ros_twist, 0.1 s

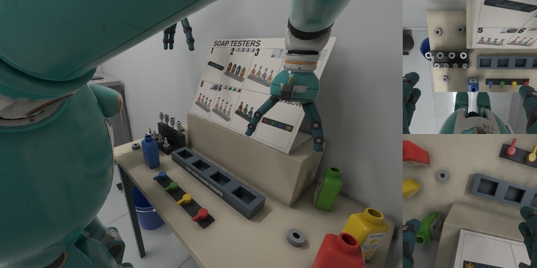R 440 -378 232, -1 2 -100, -35 94 3, 126, tips 0 -75 146, 12 74 147, -12 74 147. L 437 47 418, 0 0 -100, 0 -100 0, 126, tips 0 75 145, 12 -74 147, -12 -74 147. Base. Camera 57 -564 427, 55 71 -44, 79 -62 0

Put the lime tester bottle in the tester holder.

right_twist: {linear: {x: 0.004, y: -0.011, z: 0.006}, angular: {x: -0.10, y: 0.01, z: 0.09}}
right_gripper: {position: 0.126}
right_thumb: {thumb_x: 0.000, thumb_y: 0.000, thumb_z: 0.000}
right_index: {index_x: 0.000, index_y: 0.000, index_z: 0.000}
right_middle: {middle_x: 0.000, middle_y: 0.000, middle_z: 0.000}
left_twist: {linear: {x: 0.000, y: 0.000, z: 0.000}, angular: {x: 0.00, y: 0.00, z: 0.00}}
left_gripper: {position: 0.126}
left_thumb: {thumb_x: 0.000, thumb_y: 0.000, thumb_z: 0.000}
left_index: {index_x: 0.000, index_y: 0.000, index_z: 0.000}
left_middle: {middle_x: 0.000, middle_y: 0.000, middle_z: 0.000}
cmd_vel: {linear: {x: 0.000, y: 0.000}, angular: {z: 0.00}}
